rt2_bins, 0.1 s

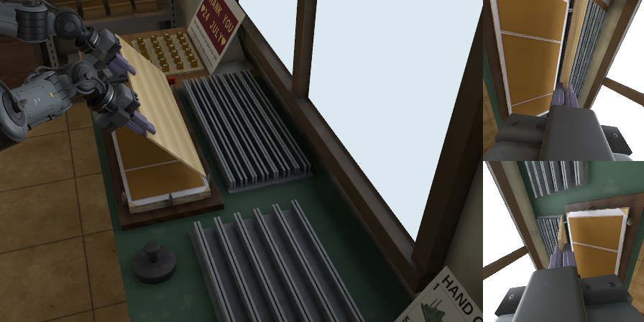R 388 -137 240, 64 0 -77, -77 0 -64, 6. L 388 137 240, 64 0 -77, 77 0 64, 6. Base. Camera 270 -1210 1021, 24 73 -64, 95 -30 0

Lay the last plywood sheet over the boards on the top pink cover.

0 127 129 126 128 126 128 255 127 128 125 129 127 128 255 128 128 128
